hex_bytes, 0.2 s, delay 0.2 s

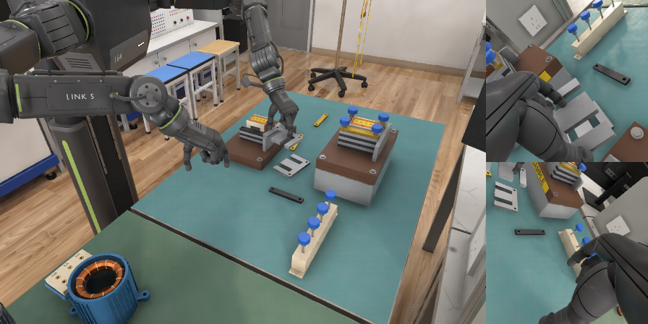R -89 435 600, 0 100 0, 100 0 10, 47, tips 12 -1 104, 13 79 105, 5 36 62, -9 33 56, -18 33 49. L 86 511 850, -11 99 -11, -68 0 74, 40, tips 13 -3 105, 11 -73 105, 5 -38 52, -9 -36 47, -18 -35 43. Base. Camera 617, -2 58 81, 100 3 0

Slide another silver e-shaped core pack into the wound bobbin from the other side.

8008008008008008006B880080080080080080080080080080080080080080080077C8EE78C80B800798B10800800800800800800800800800800800800800800800800800800
